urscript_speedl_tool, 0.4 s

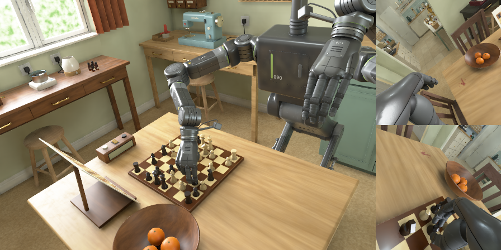R -58 700 760, 0 100 0, -20 0 -98, 16, tips 15 30 124, 24 61 126, 6 63 125, -10 42 56, -22 42 51. L 254 316 541, 0 100 0, 67 0 75, 96, tips 15 12 123, 21 -106 124, 4 -106 125, -13 -107 122, -28 -104 102. Base. Camera 1496, -6 53 85, 99 12 0

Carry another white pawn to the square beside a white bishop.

speedl(in_tool([-0.027, 0.019, -0.056, 0.00, 0.00, 0.00]), a=5) # right
rq_move(194) # right
set_thumb([0.000, 0.000, 0.000]) # right
set_index([0.000, 0.006, 0.000]) # right
set_middle([0.000, 0.004, 0.000]) # right
set_ring([0.000, -0.006, 0.016]) # right
set_little([0.000, -0.004, 0.012]) # right
speedl(in_tool([0.000, 0.000, 0.000, 0.00, 0.00, 0.00]), a=5) # left
rq_move(0) # left
set_thumb([0.000, 0.000, 0.000]) # left
set_index([0.000, 0.000, 0.000]) # left
set_middle([0.000, 0.000, 0.000]) # left
set_ring([0.000, 0.000, 0.000]) # left
set_little([0.000, 0.000, 0.000]) # left
set_base([0.000, 0.000, 0.000])
